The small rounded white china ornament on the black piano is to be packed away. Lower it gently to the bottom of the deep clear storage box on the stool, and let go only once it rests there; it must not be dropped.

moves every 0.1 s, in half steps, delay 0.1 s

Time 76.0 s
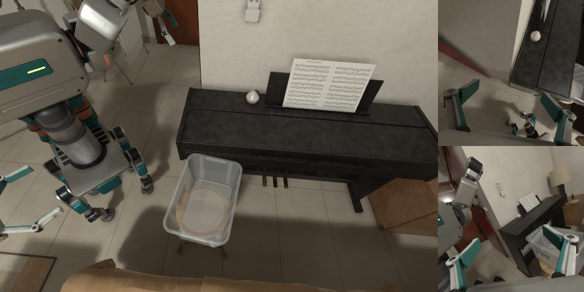C554 R389634312567507574572518433144e283675296 L454625501543590506504504400144e444545418

hold
L504500487500496500500
L510498468498492502500
L527504442498484502500
L548514421497478504488
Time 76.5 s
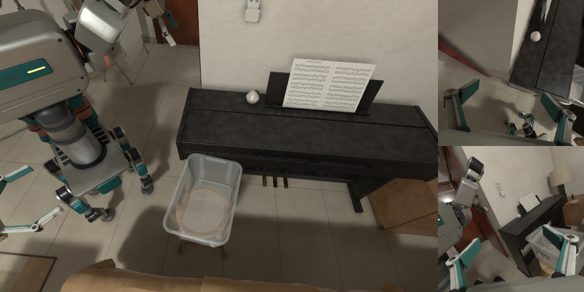C554 R389634312567507574572517433144e283675296 L455625498543590507507504400144e444547415

L569530412497476504500
L588544416495478505478
L599554426494482503500
L607560440496484503488
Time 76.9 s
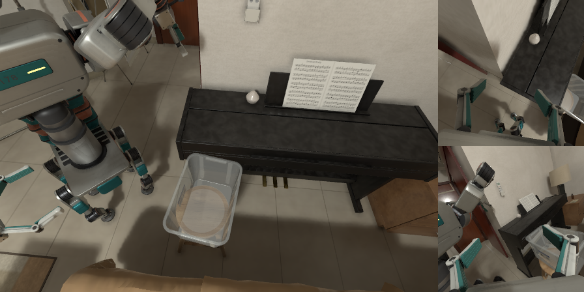C554 R389634312567507574572518433144e283675296 L467631484539592511521503402120e446567395

L612564449496486503500
L618566458496488501488
L621566466496492501500
L622566476498494498500
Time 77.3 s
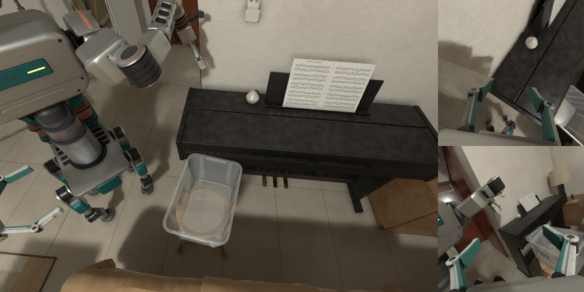C554 R389634312567507574572518433144e282675296 L486642476535593512529502404096e448591386

L623566482498494498500
L623566486498494498500
L626566490498494498500
L626566494
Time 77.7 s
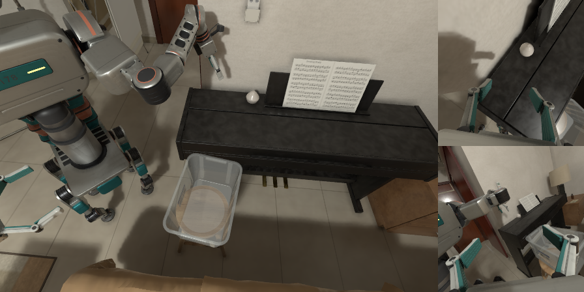C554 R389634312567507574572518433144e282675296 L507653472534593513533501406096e453609388

L627564497500498498500
L625562502500498498500
L624560504
L620558506499498496500
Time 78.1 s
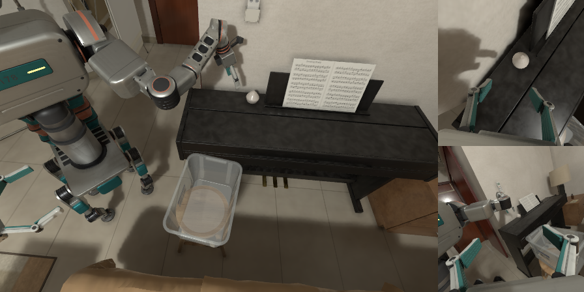C554 R389634312567507574572518433144e282675296 L528665472533594513535501406096e458623396

L606552508
L586540507
L561526506499500496500
L539514503
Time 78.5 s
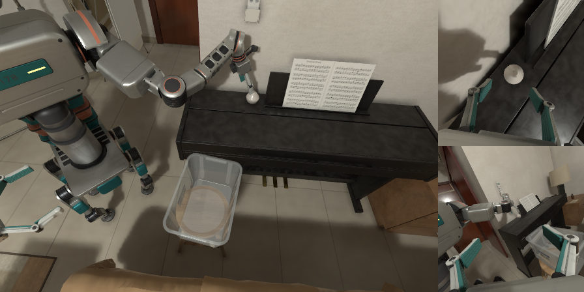C554 R389634312567507574572518433144e282675296 L545674473533593513536500407096e464631407

L523506503
L512502502
L506500501
hold
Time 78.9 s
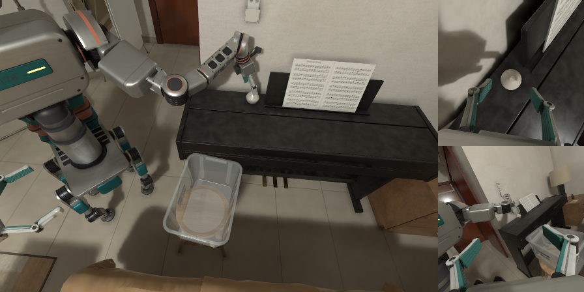C554 R389634312567507574572518433144e283675296 L549675474534593513536500407096e465632410

hold
L502502500
L504514501
L508530503
L513550504
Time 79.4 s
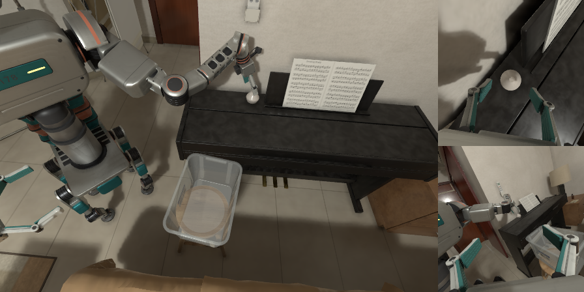C554 R389634312567507574572518433144e283675296 L549676474534593513536500407096e465633411

L517562506
L521564505
L519560508
L517550506
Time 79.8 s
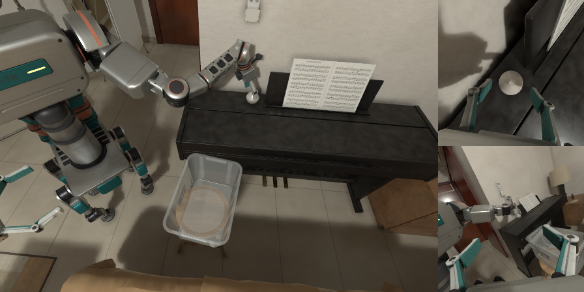C554 R389634312567507574572518433144e283675296 L552685474534593513536500407096e465638414

L515540504
L511530505
L508522503
hold
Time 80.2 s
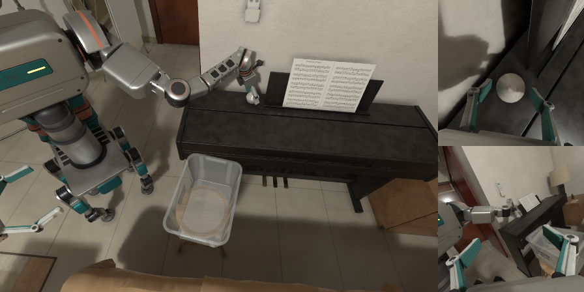C554 R389634312567507574572518433144e283675296 L555693475534593513536500407096e465642417

hold
hold
hold
L500500500500500500460
hold
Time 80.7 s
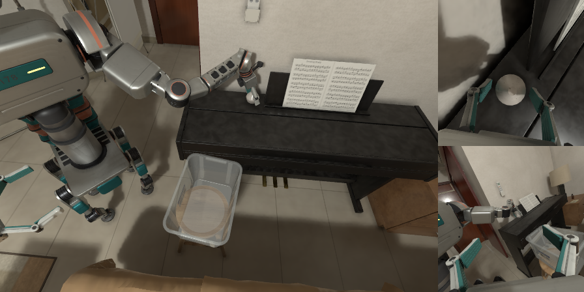C554 R389634312567507574572518433144e283675296 L555694476534593513536500407096e465642418

hold
hold
hold
hold
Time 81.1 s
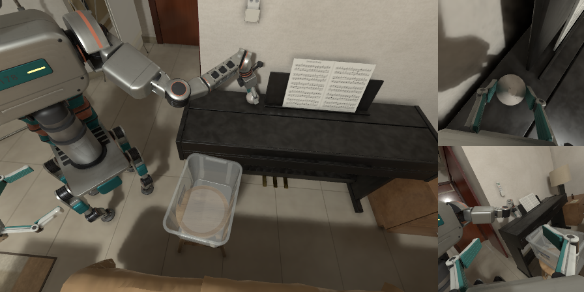C554 R389634312567507574572518433144e283675296 L555694476534593513536500407070e465642418

Le497516508
Le491538521
L500500502e487556536
Le486562546
L500500502500500500500e485562552
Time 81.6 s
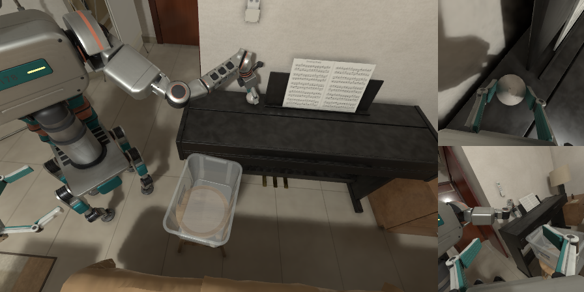C554 R389634312567507574572518433144e283675296 L555694476534593513536500407070e464647421

Le485558558
Le484554563
L500500500e485550569
L499490496e489536556
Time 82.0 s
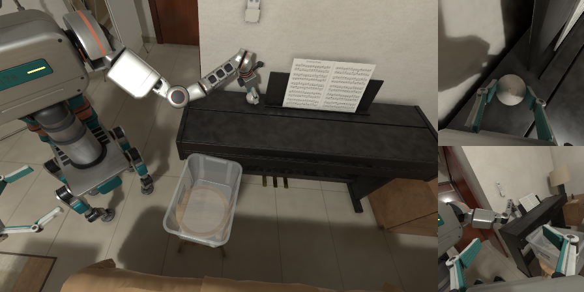C554 R389634312567507574572518433144e283675296 L555694476534593514537501407070e461657430

L497474490500504500500e496516533
L490454471500510500500
L479440446500518500500
L467436418500524500500
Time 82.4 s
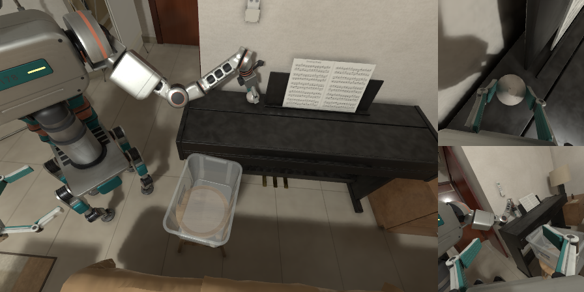C554 R389634312567507574572518433144e283675296 L555691474534593513535501406070e460662437

L458442395500532500500
L452452379498536502500
L449462374498540502500e471516447
L449472370498540502500e467516448
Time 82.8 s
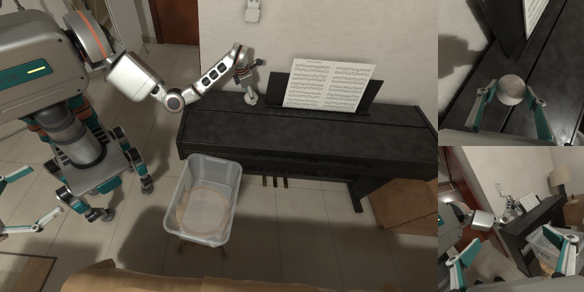C554 R389634312567507574572518433144e283675296 L548681458537593507518500402070e457663429

L447478370500540502500e465518452
L446484368500542502500e464518458
L446486368500542502500e462514457
L446492368498542502500e461510451
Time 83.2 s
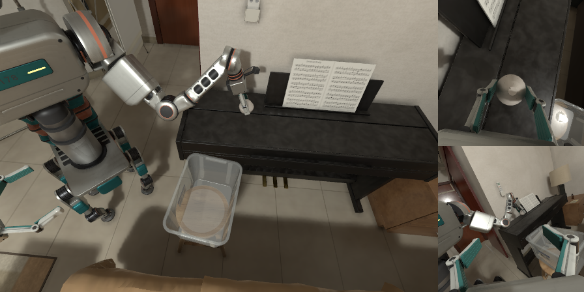C554 R389634312567507574572518433144e283675296 L540676436537593499495501400070e451667421

L446496366498542502500e458502439
L446500366498542502500e455500431
L446502366500542500500e456502443
L446504368500540500500e458504453
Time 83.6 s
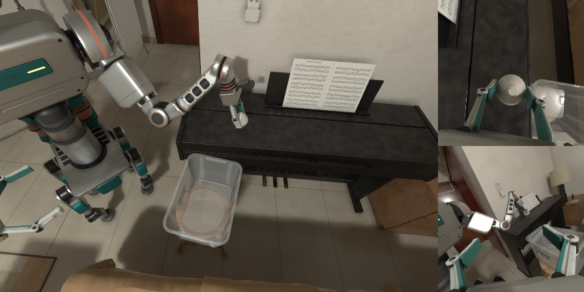C554 R389634312567507574572518433144e283675296 L531675413535593489470500405070e444668411

L447508370500540500500
L447512370498540500500e461506465
L446516368498542500500e465508476
L447520370498542500500e467508478
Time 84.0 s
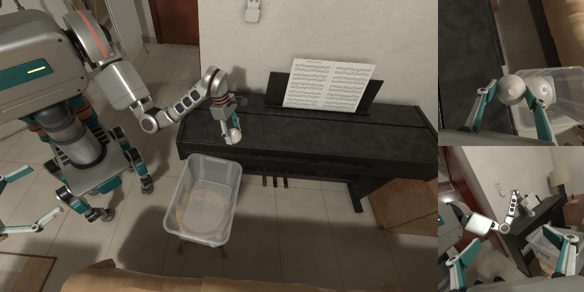C554 R389634312567507574572518433144e283675296 L522677390531593482448501414070e436669403

L447524372500540500500
L445532372500540500500e464504474
L447538374500540500500e467504478
L448548380498538500500e467506482
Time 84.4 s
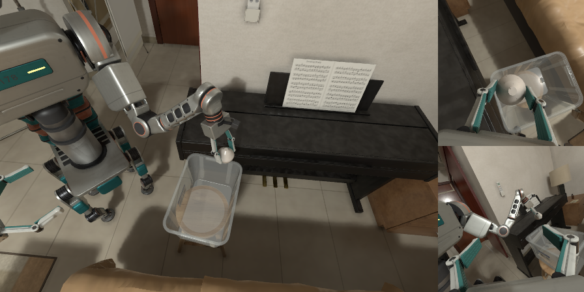C554 R389634312567507574572518433144e283675296 L513681367526593475429501430070e430670399

L450558383498536500500e468506484
L456568397498532500500e473512493
L465576418498526500500e478516503
L477574447498516500500e483520512
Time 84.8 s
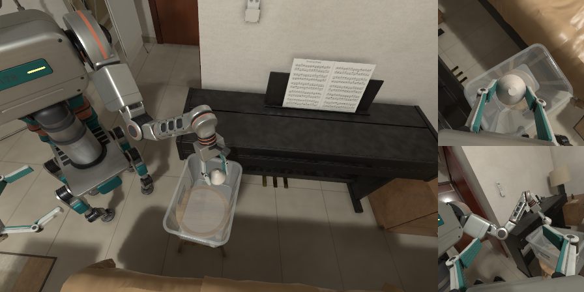C554 R389634312567507574572518433144e283675296 L504690347519594470415500447070e425671396

L488562471e488518516
L496540488498504498500
hold
hold
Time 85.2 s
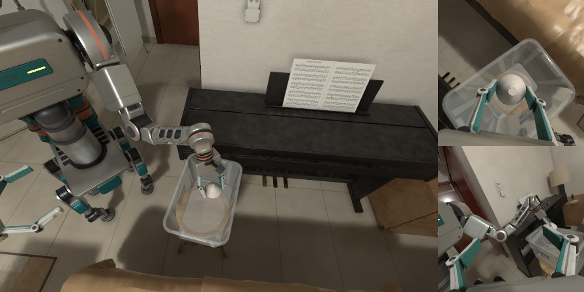C554 R389634312567507574572517433144e283675296 L501701340517593468411500454070e423673398

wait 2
L500500500
L500504500
L497520496e501508510
L493540491500502500500e500514516
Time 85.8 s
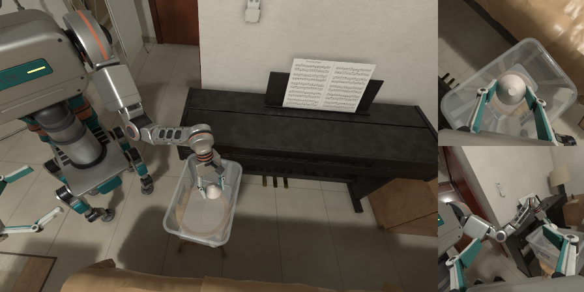C554 R389634312567507574572518433144e282675296 L501702340517593468411500454070e422674398

L488574487500506500500e493522523
L486602486e487526526
L488622487498506500500e486528528
L493630491e488528530
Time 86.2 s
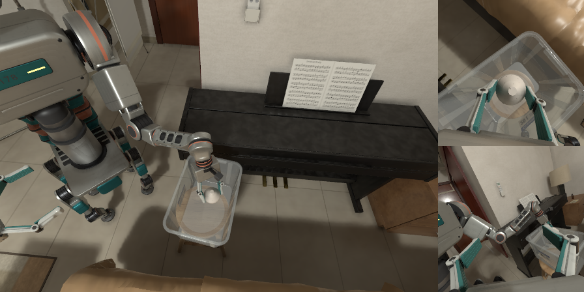C554 R389634312567507574572518433144e282675296 L500713338516593468410500456070e422677402

L496634497e491522525
L498636500e495516521
L500636500e500510514
L500634502e508504511
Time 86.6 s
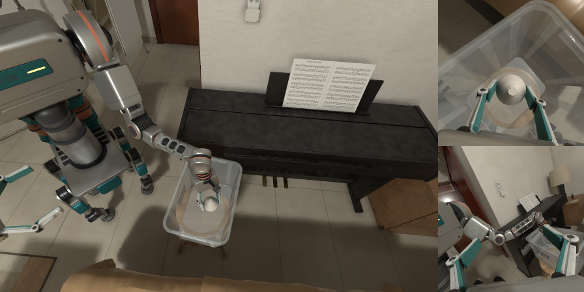C554 R389634312567507574572518433144e282675296 L499736337515593467409499458070e420680406

L498626502e513498504
L498612502e513490492
L500594502e516484486
L500578500e520480481
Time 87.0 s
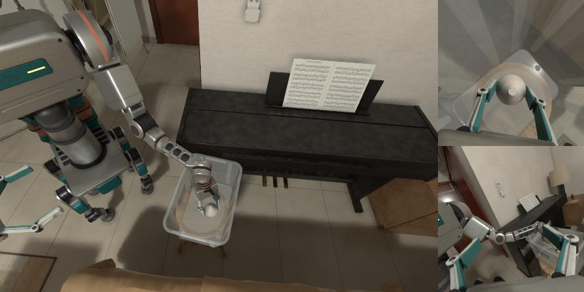C554 R389634312567507574572517433144e282675296 L499758337515593467409499458070e422680407

L500556498e518480484
L498536498e514484486
L498520498e507492491
hold
